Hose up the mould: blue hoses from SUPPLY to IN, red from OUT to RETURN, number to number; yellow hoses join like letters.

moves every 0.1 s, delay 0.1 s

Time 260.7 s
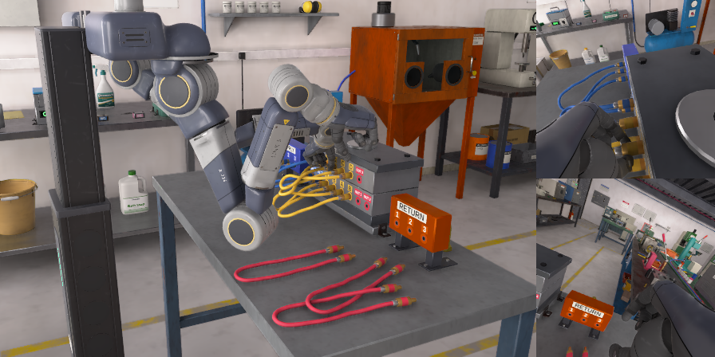C518 R545570512524591535590466528019t515523625i515571626m506543574r490540566l479540559e490605499 L545613627537589527558500419000t510461622i515436626m507455563r490457556l478458551e466580574

L500499500500507499500e491506493
L498499501500508499500
L496499501500508499500
L496499500
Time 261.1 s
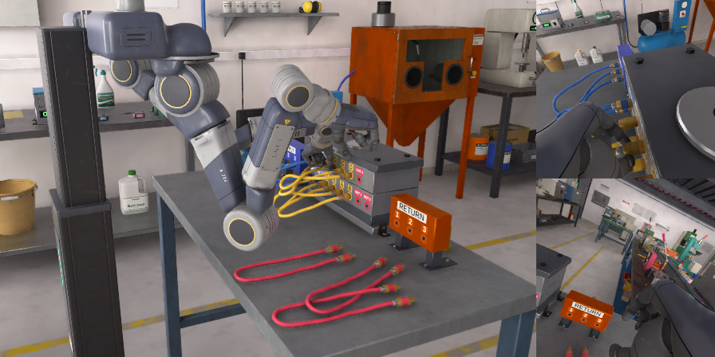C518 R546570512524591535590466528019t515523625i515571626m506543574r490540566l479540559e490605499 L544613627540589524552500415001t512462623i515437626m507455563r490457556l478458551e463582572

hold
L498499500500501500500t504469484i507537481
hold
Lt503476489i505529488
Lt501491497i502510497
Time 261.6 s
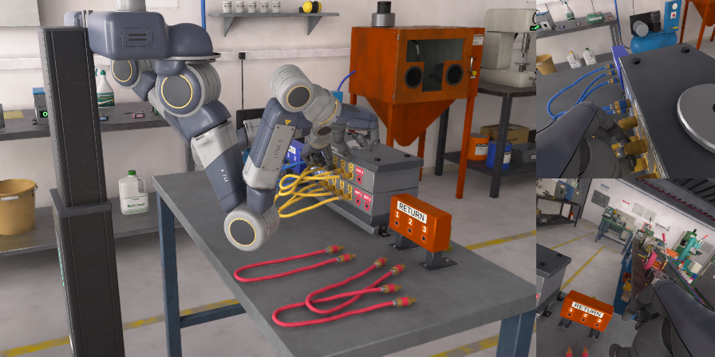C518 R546570512524591535590466528019t515523625i515571626m506543574r490540566l479540559e490605499 L543613627541588523548500413002t514463623i516437626m507455563r490457556l478458551e461584571

Lt500501500i500499500
Lt500502500i500498500
Lt500503500i499497500
Lt500503500i500497500
Lt500511500i499492499m500501505r500502503l501502502
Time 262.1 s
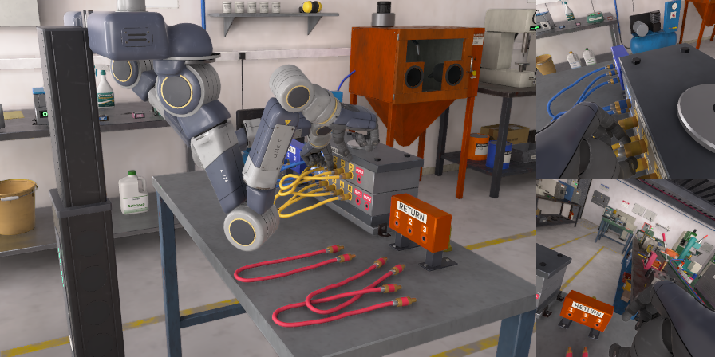C518 R545570512524591535590466528019t515523625i515571626m506543574r490540566l479540559e490605499 L543613627541588523548500412007t514466623i515434626m507455563r490457556l478458551e461584571

Lt501510501i500495500m500502507r500501503l501503503
Li500498500m500502507r500502507l500502505
Lt501504501i500501500m500500506r500501505
R499500501500501500500 Lt501504501r500500504l500500503
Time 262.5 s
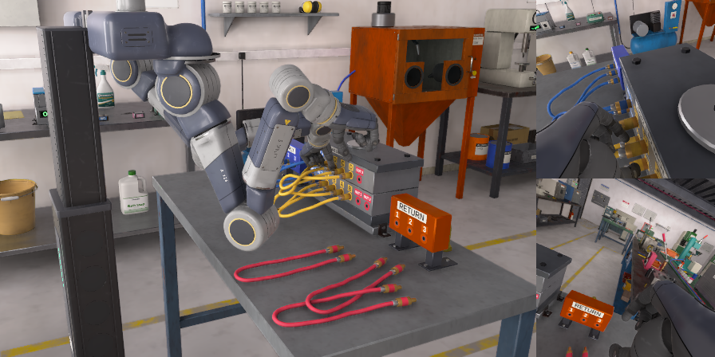C518 R545570513524591535590466528019t515523625i515571626m506543574r490540566l479540559e490605499 L543613627541588523548500412017t514475624i515429626m507458570r490459562l478461555e461584571

R503505507500503501500 Lr500500502
R507512515501507502500 Lm500499502r500500502l501500502
R513520525502513504500 Lt501504500
R516529533503519505500 L499499500r500500502l500500502
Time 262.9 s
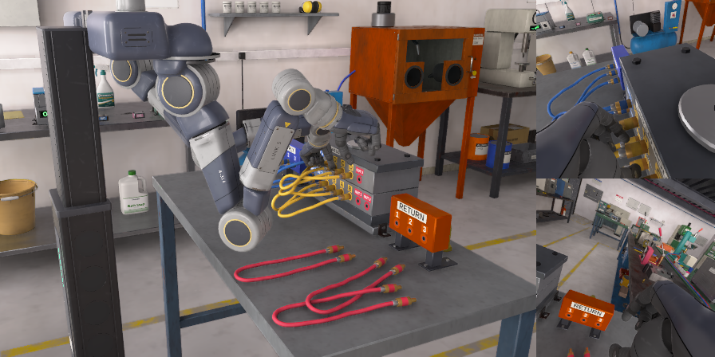C518 R548574517524591534593468520019t515523625i515571626m506543574r490540566l479540559e487606501 L543613627541588523548500412018t515475624i515429626m507456574r490459565l479461558e461584571

R510536536504524506500 L497496499t501505500l500500501
R499540535505527506500 L494492498
R486544531506529505500 L487487501499501500500
R476546527507531505500 L479483506498503500500
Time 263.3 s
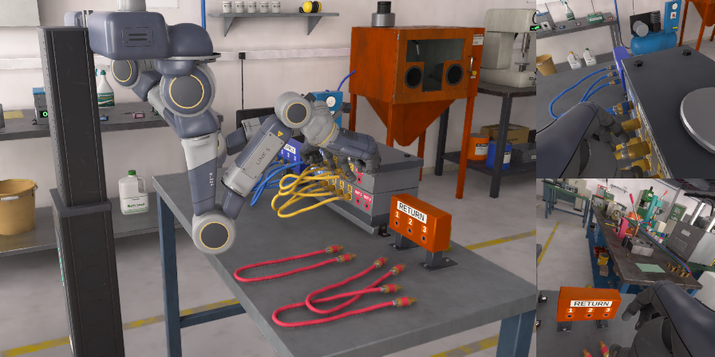C518 R551591532527591531596478482019t515523625i515571626m506543574r490540566l479540559e469611507 L542611626541588522548500412021t516479624i515429626m507456574r490459566l478461559e460585570

R470547525508532505500 L469483519495507500500t500499500
R470547524508532504500 L463485532493511500500t500498500
R472546524508531502500 L459487541493513500500
R476544524509531501500 L457489545493514501500t499498500e496509511
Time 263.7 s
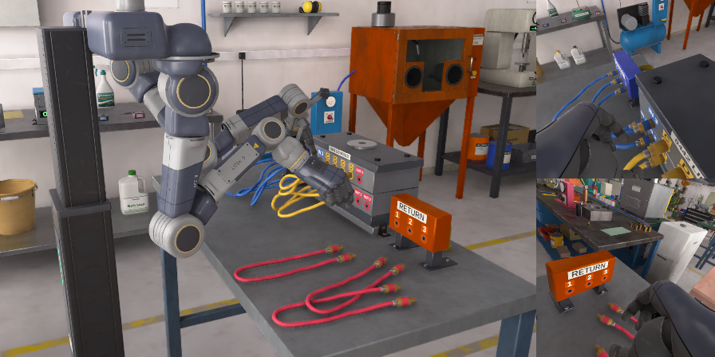C518 R539612543534590527578489438019t515523625i515571626m506543574r490540566l479540559e451611502 L528604636543590509536492407021t516479624i515429626m507456574r490459566l478461559e454590570

R482540524509529500500 L456490545495515503500e502506514
R487535523508525500500 L455491545498515504500e505505520
R491525517506518500500 L455491544500515504500e507504524
R495516510504512500500 L455491543502516504500e508503528
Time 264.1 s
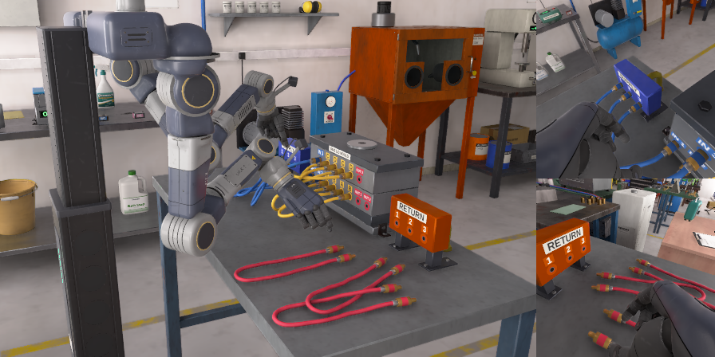C518 R532629554544587522548498412019t515523625i515571626m506543574r490540566l479540559e457612503 L509600656540591494515487402019t515477624i515429626m507456574r490459566l478461559e454593577

R497507505502506500500 L455490542506516504500e505505529
L455490541510515504500e502506530
R499500499 L456490540512514503500
L457490540514514502500
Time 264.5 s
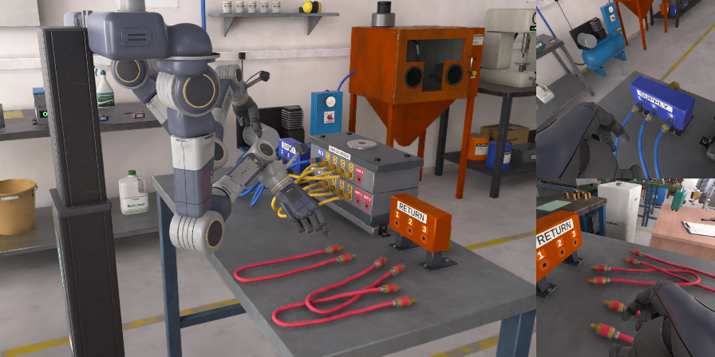C518 R531632556546586520540500409019t515523625i515571626m506543574r490540566l479540559e461612505 L489596675533594495492497400019t515477624i515429626m507456574r490459566l478461559e457595590

L458490538515514501500
L460491535515513500500
L464492532516511499500
L468493528515510498500
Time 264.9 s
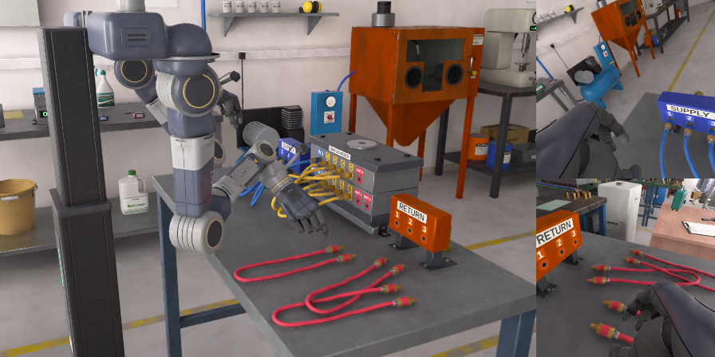C518 R531632556546587520540500409019t515523625i515571626m506543574r490540566l479540559e461612505 L471592692533594509472519406019t515477624i515429626m507456574r490459566l478461559e454598604

L476495520511507498500
L485496513508504499500
L493498505504502499500e499499503
L498499500
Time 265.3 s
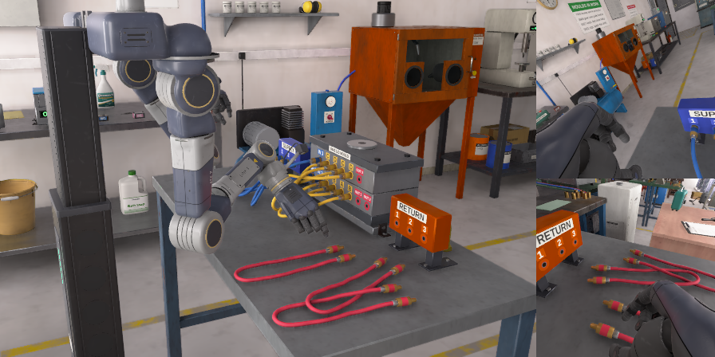C518 R531632556546587520541500409019t515523625i515571626m506543574r490540566l479540559e461612505 L462590701536591520464534413019t515477624i515429626m507456574r490459566l478461559e449600612

hold
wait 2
L499499499
L499499498
L500499497
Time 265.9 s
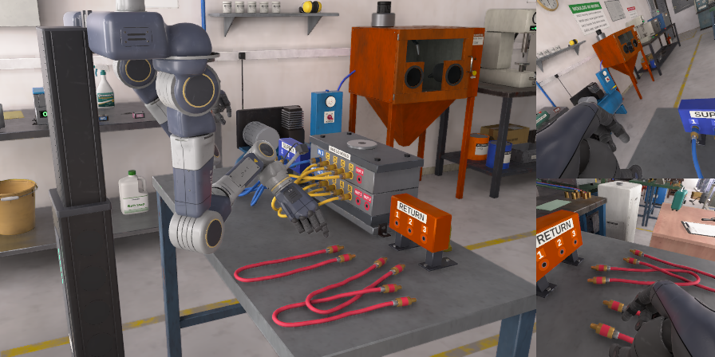C518 R531632556546587520541500409019t515523625i515571626m506543574r490540566l479540559e461612505 L462590701537591520464534413019t515477624i515429626m507456574r490459566l478461559e450600612

hold
hold
hold
R504503499500501501500
R508509498
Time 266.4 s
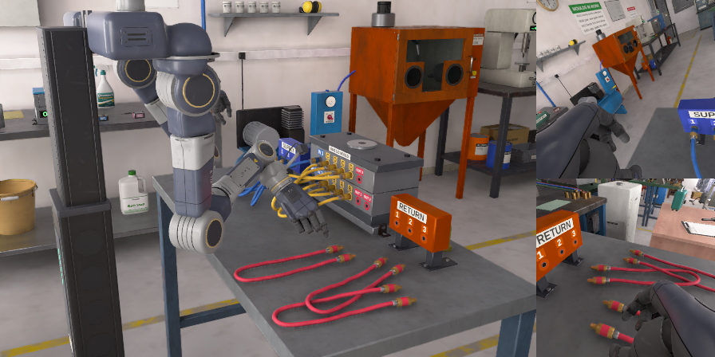C518 R531632555546587520541500409019t515523625i515571626m506543574r490540566l479540559e461612505 L462590701537591520464534413019t515477624i515429626m507456574r490459566l478461559e450600611

R512514498499500502500
R514518497499500503500
R510517498499501502500
R504515498
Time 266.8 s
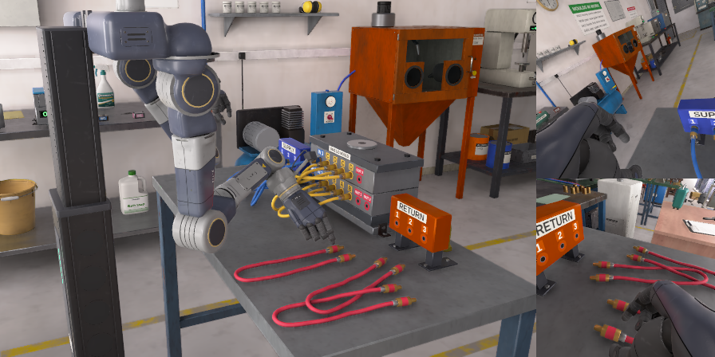C518 R536639555543588519540500408019t515523625i515571626m506543574r490540566l479540559e463612506 L462590701537591520464534413019t515477624i515429626m507456574r490459566l478461559e450600611

R501511499
R500507499
R499503499
hold
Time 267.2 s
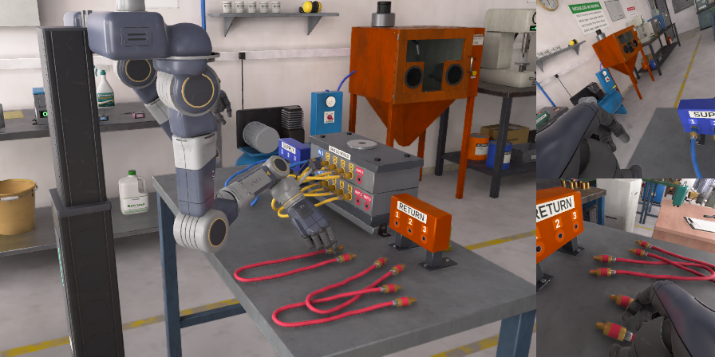C518 R538644555543589518539500408019t515523625i515571626m506543574r490540566l479540559e463612506 L462590701537591520464534413019t515477624i515429626m507456574r490459566l478461559e450600611

hold
R499501499501499499500
R500503499501499498500
R500504498501499497500
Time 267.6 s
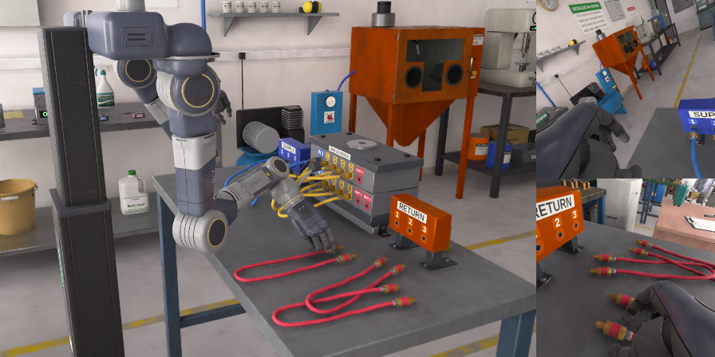C518 R538644555543588518540500408019t515523625i515571626m506543574r490540566l479540559e462612506 L462590701537591520464534413019t515477624i515429626m507456574r490459566l478461559e450600611

R500504498502499497500
hold
hold
hold
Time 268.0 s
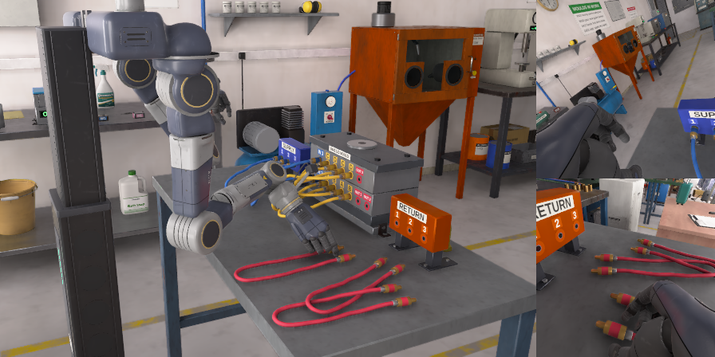C518 R538645554546586521541500409019t516523625i515571626m506543574r490540566l479540559e460612505 L462590701537591520464534413019t515477624i515429626m507456574r490459566l478461559e450600611

Rt499505500i499494500
Rt500506500
Ri500493500
Rt500506499i501492499
Ri501491499
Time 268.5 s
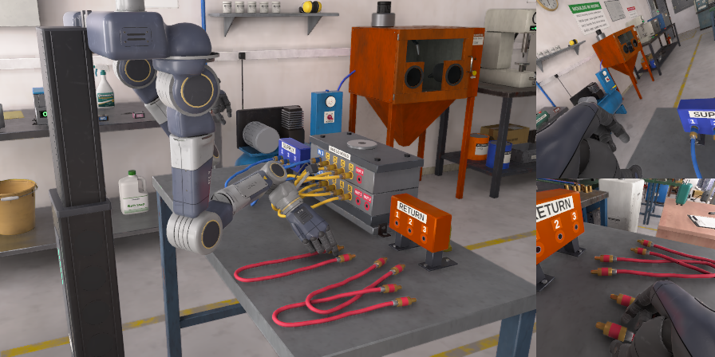C518 R538645554546586520540500409013t515528625i515567626m506543574r490540566l479540559e460612505 L462590701537591520464534413019t515477624i515429626m507456574r490459566l478461559e450600611

Rt499504500i500492500
Rt499500500i500497500
Rt500507498i501492497m500500499r500500499
Rt502516495i503483493m500500497r500500497l500500498
